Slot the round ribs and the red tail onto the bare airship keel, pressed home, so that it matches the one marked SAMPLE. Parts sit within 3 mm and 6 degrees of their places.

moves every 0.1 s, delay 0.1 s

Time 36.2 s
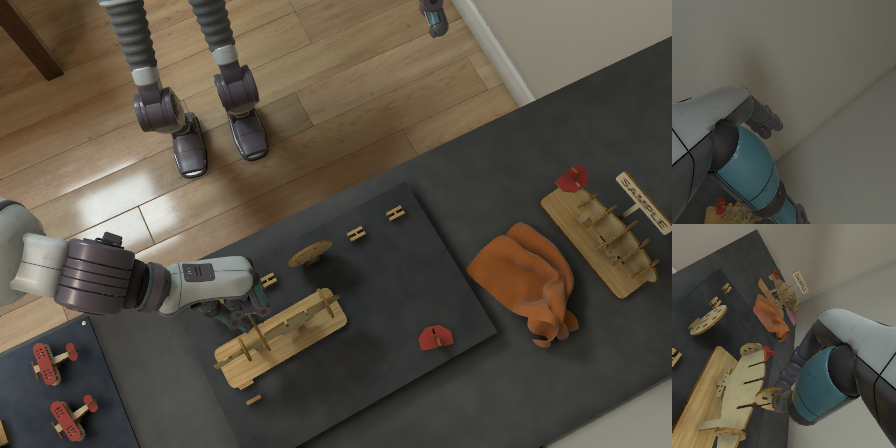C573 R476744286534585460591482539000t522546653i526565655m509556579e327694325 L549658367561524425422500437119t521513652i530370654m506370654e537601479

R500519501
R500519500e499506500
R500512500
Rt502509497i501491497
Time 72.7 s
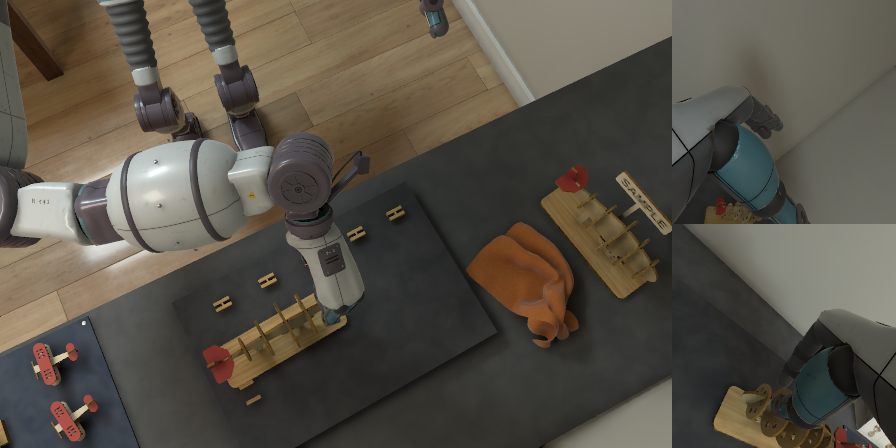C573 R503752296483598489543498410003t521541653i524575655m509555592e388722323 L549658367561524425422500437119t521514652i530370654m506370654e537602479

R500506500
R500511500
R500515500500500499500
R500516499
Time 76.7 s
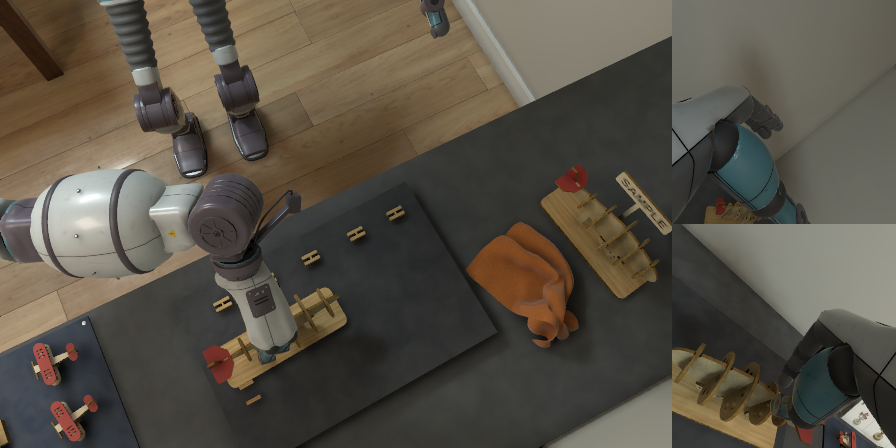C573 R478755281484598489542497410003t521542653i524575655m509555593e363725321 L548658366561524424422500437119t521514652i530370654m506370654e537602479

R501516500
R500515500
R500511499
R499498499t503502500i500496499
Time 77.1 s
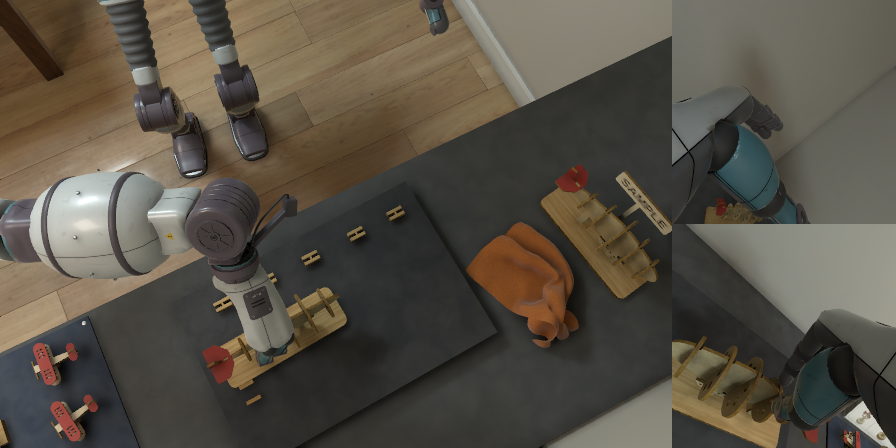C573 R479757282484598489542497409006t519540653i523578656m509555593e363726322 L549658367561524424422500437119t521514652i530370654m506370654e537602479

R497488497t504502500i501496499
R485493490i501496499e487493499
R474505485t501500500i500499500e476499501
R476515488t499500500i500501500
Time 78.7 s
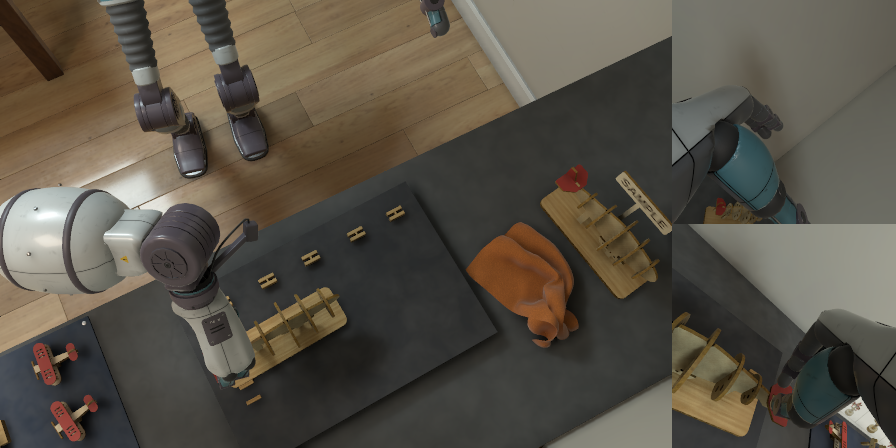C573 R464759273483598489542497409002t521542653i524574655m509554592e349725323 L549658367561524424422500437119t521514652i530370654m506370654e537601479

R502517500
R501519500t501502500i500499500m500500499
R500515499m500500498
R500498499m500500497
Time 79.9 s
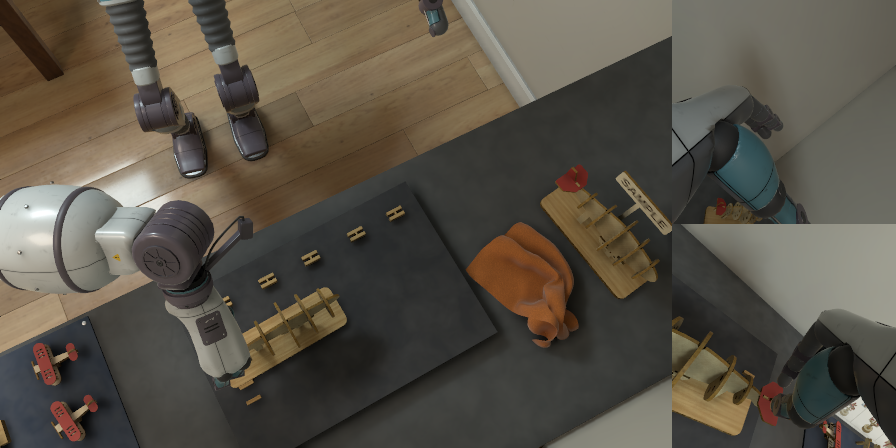C573 R464754273483598489542497409003t521541653i524575655m509555592e350723322 L549658367561524424422500437119t521514652i530370654m506370654e537602479

hold
R500500500
hold
hold
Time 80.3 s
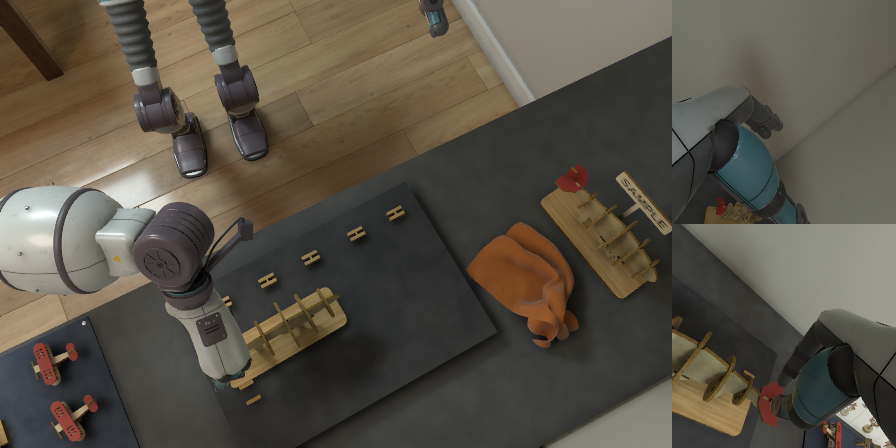C573 R464755273483598489542497409003t521541653i524575655m509555592e350723322 L549658367561524424422500437119t521514652i530370654m506370654e537602479

R500490499t500499500i499501499
R501479501t500495500i499505499
R502468510t500492500i499508500
R504466522t501490500i499510500
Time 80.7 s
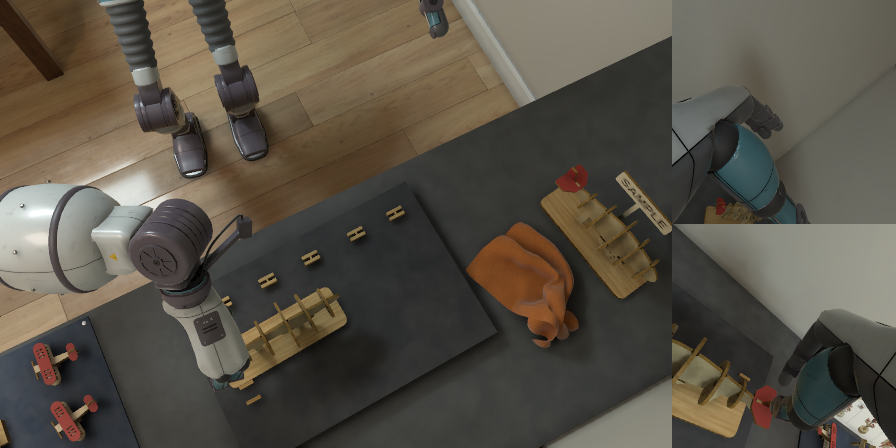C573 R464749273483598489542497409007t521538653i523578654m509555592e350722322 L549658366561524425422500437119t521514652i530370654m506370654e537602479

R506467533t501489500i499511500e507485497
R507473541t500489500i498511500e509486497
R508476545t500489500i499511500e511488497
R508479546e514490497
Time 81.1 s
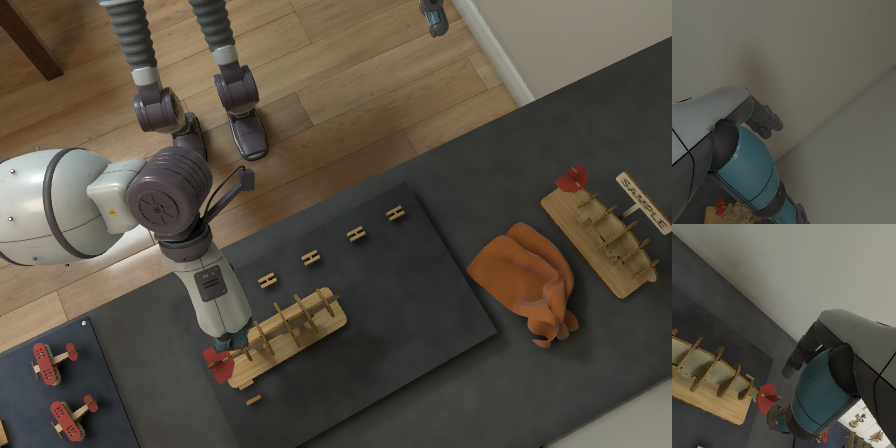C573 R466737287484598489542497409028t521525653i522591655m509555593e352716320 L549658367561524425422500437119t521514652i530370654m506370654e537601479

R508480544e514485497
R507482540t500498500e509472496
R505485531e506465497
R503490521e502468498
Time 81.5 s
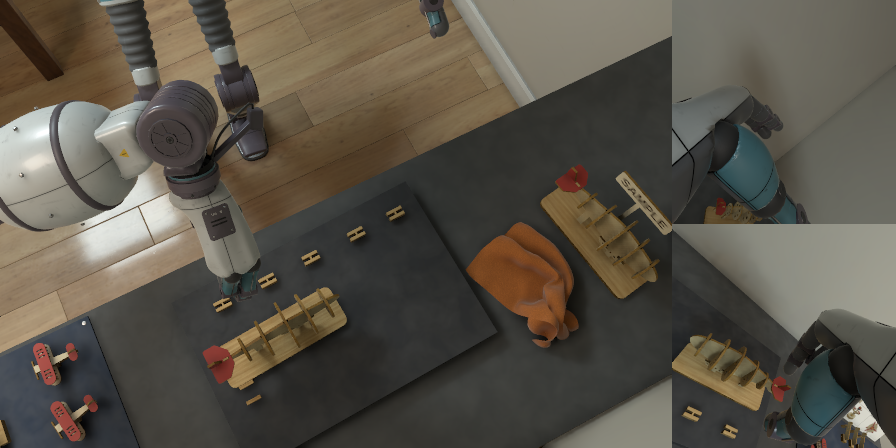C573 R469729304483598488542496410036t521519653i522597655m509555593e357710319 L549658367561524425422500437119t521514652i530370654m506370654e537602479

R502494510e500480499
R501499504
hold
hold
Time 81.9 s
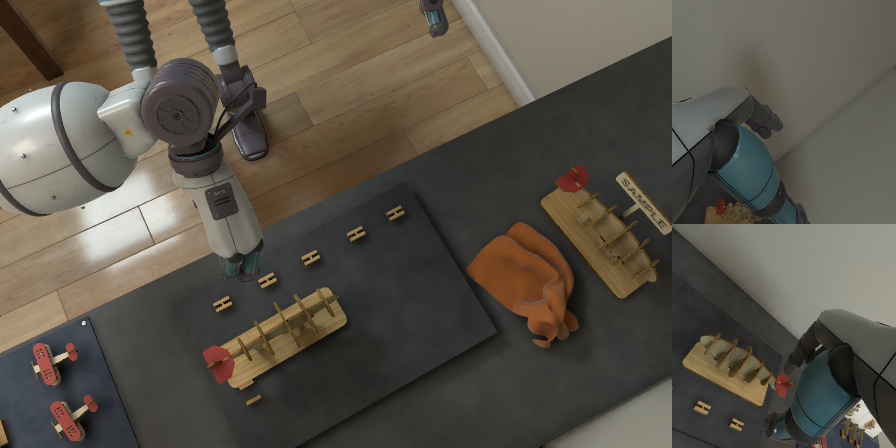C573 R470727308483598489542497409036t521519653i522597655m509555593e357701319 L549658367561524425422500437119t521514652i530370654m506370654e537602479

hold
R500500500
hold
R500499501
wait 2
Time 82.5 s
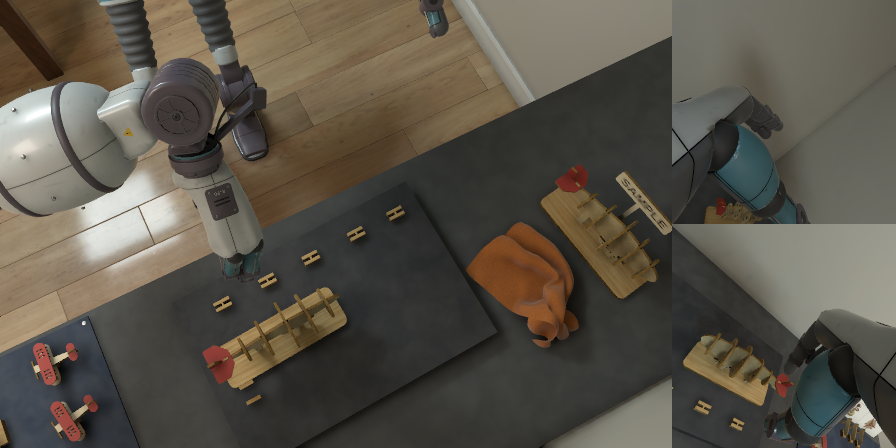C573 R470727308483598489542497409036t521519653i522597655m509555593e357701319 L549658367561524425422500437119t521514652i530370654m506370654e537602479

hold
hold
hold
hold
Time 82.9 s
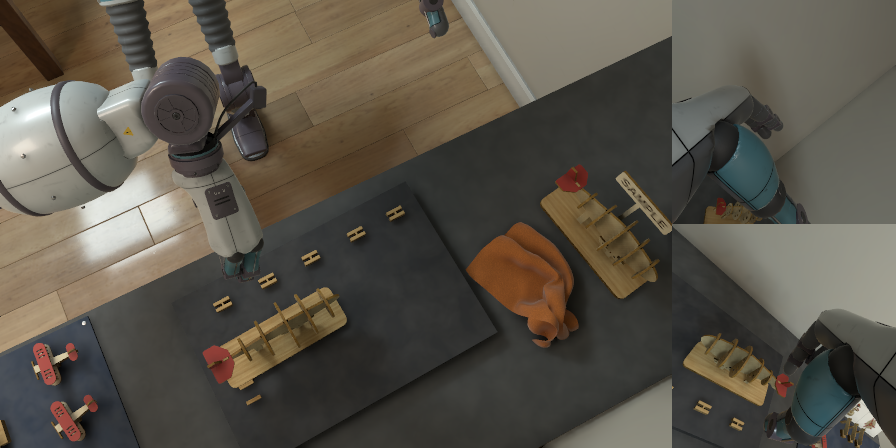C573 R470727308483598489542497409036t521519653i522597655m509555593e357701319 L549658367561524425422500437119t521514652i530370654m506370654e537602479

hold
hold
hold
hold
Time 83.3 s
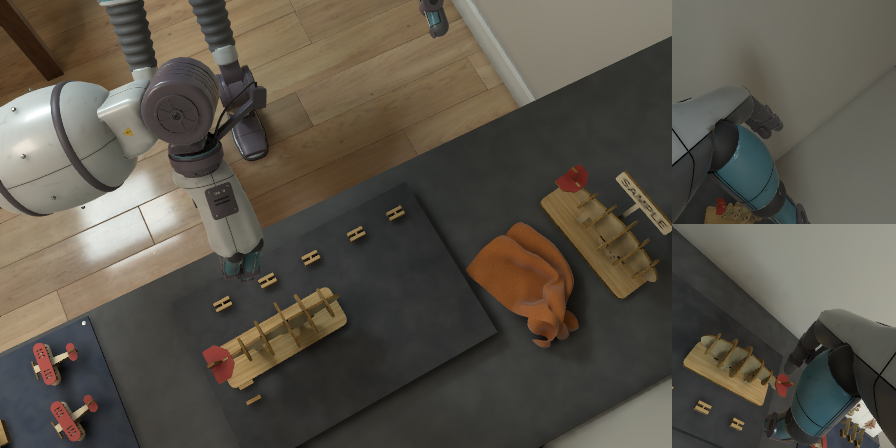C573 R470727308483598489542497409036t521519653i522597655m509555593e357701319 L549658367561524425422500437119t521514652i530370654m506370654e537602479

done
